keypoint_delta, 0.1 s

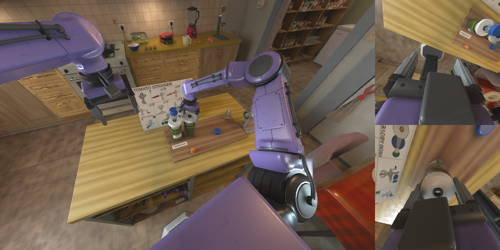R 14 552 536, 0 100 1, 88 0 -48, 77. L -224 291 301, 0 100 0, 84 0 54, 94. Base. Camera 718, 0 76 66, 100 0 0

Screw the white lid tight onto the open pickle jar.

R500502500510501495491500502 L499502505500500499500499499 B500500500
